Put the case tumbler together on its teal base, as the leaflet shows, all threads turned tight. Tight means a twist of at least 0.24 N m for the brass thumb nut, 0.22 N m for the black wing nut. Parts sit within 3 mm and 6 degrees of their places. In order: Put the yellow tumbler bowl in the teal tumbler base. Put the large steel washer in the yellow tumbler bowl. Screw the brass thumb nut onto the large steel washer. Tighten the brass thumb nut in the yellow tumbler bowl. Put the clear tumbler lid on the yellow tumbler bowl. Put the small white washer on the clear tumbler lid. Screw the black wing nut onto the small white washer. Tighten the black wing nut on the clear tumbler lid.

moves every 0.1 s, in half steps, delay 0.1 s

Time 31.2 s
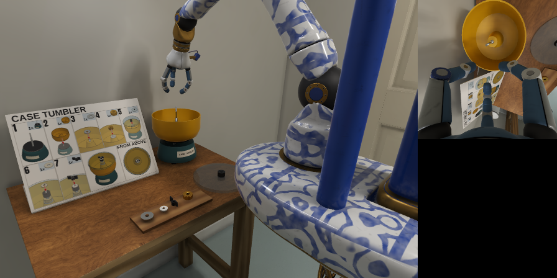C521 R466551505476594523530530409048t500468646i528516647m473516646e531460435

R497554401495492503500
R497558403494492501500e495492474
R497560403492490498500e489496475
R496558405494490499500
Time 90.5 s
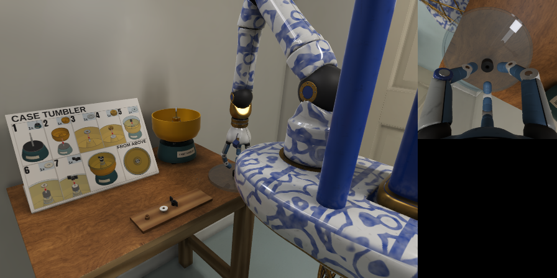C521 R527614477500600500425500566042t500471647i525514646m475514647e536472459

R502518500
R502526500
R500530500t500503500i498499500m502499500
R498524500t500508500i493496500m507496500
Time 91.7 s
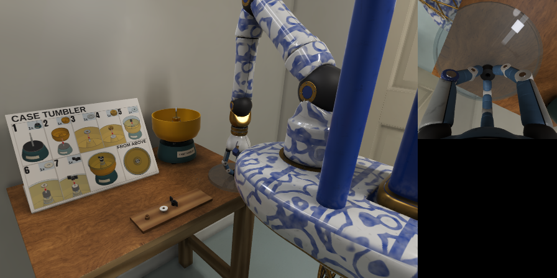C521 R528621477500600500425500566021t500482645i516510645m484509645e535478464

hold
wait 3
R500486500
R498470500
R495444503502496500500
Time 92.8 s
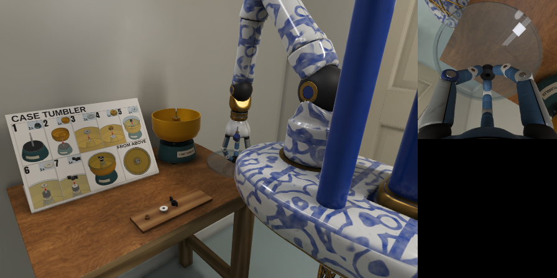C521 R526605478498600504421496561021t500482645i516510645m484509645e539465452

R476398517513476505500
R473402519514476503500i471482478m530483478
R468406526514474503500
R460412532510472500500
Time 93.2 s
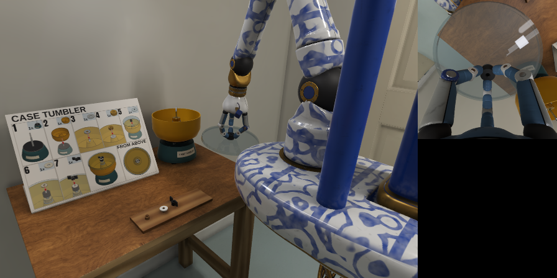C521 R520583482492599513411487544021t500482645i516510645m484509645e548453435

R451422538507472497500
R436434547505472497500
R429446554501472496500
R424462557497472493500
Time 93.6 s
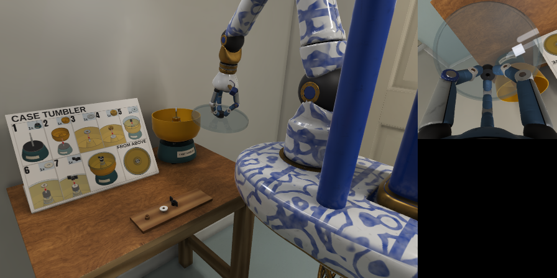C521 R509566490489598517404485524021t500482645i516510645m484509645e550451429

R419474560496474491500
R417486561494476490500
R416492563492476492500
R416494563492476492500
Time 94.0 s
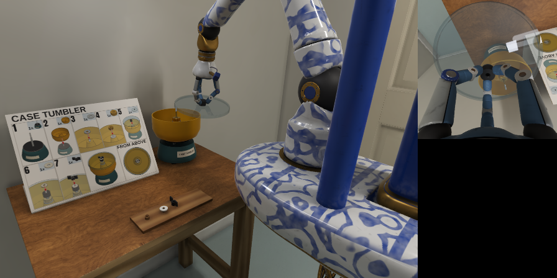C521 R492560502493599511400493505021t500482645i516510645m484509645e541458440

R416494563492478492500
R419494560491478494500
R429494554493480496500
R448496540497486497500
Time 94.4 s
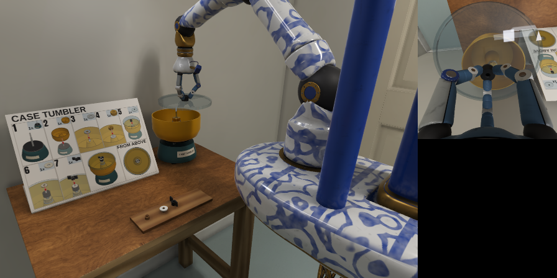C521 R474559514499600502401499488021t500482645i516510645m484509645e528474455

R468496526498492500500
R485498511
R497502505
hold
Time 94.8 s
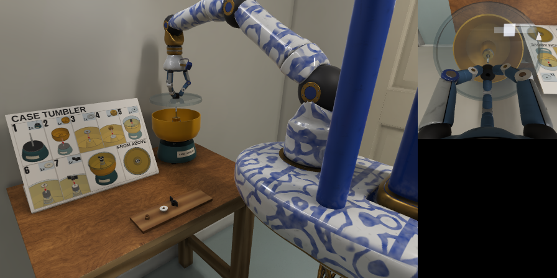C521 R466559520501600499402500480021t500482645i516510645m484509645e521486462

hold
R500498500
hold
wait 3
R500510498
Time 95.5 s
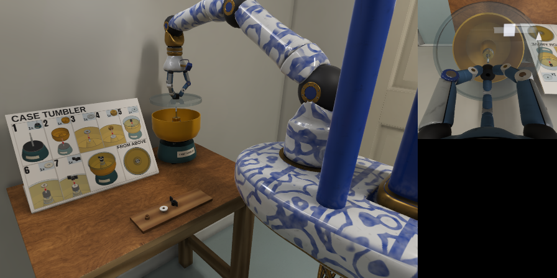C521 R466559520500600500402500480021t500482645i516510645m484509645e522486462

R501522496
R501528496
R500528498
R500530498
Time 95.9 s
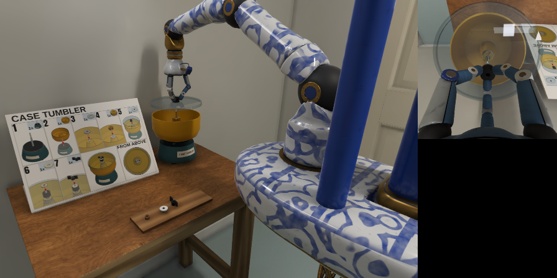C521 R466563519500600500402500480021t500482645i516510645m484509645e521486462

R500534500
R500540500
R500542500
R500532500
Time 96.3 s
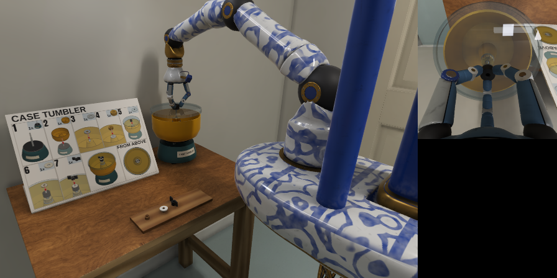C521 R466571519500600500402500480021t500482645i516510645m484509645e521488463

R502520500
hold
R500502498
hold
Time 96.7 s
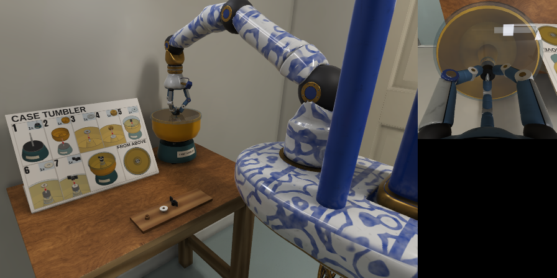C521 R466576519500600500402500480020t500482645i516510645m484509645e520490464

R500502500
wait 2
Rt500512494i484490491m517491491
Rt500501500i499500500m501500500
Rt500499500i501500500m499500500
Rt500499500i501500500m499501500
Rt500498500i501500500m499501500
Ri501501500m499501500
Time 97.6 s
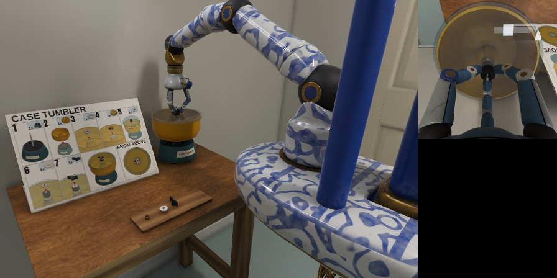C521 R466576519500600500402500481025t500480646i518511646m482510646e520490464

Rt500498499
R500500500i501501499
hold
Rm499500500
Rt500499501i501500501m498501500
Rt500498501
Rt500498501i501500501m498501500
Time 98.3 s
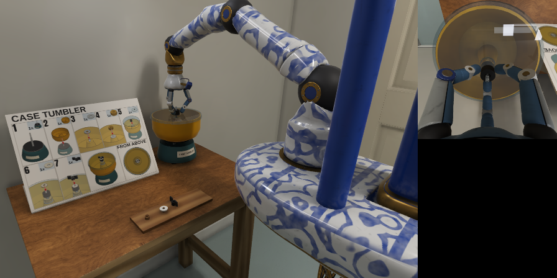C521 R466576519500600500402500481030t500477645i520512645m480511646e520490464

Rm498501501
R500492500500496500500t500499501
R500482500500490500500i501501501
R500464500500480500500
R500442498500466500500
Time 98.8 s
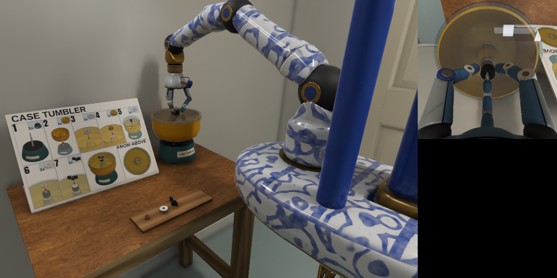C521 R466574519500600500403500477033t500475647i521512646m478512647e521489464

R503426486505460503500t500498500i501501500m499501500
R504424464514458511500
R505430442521460517500
R507442430526464520500i501500500
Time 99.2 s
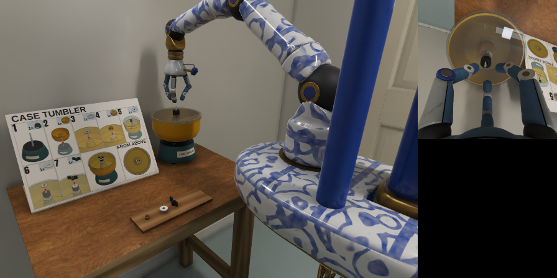C521 R466563518497600503411499455035t500474647i522513647m478513647e526478458

R508458418528464521500
R508478408525462516500
R509506404519458508500
R509534404512458501500
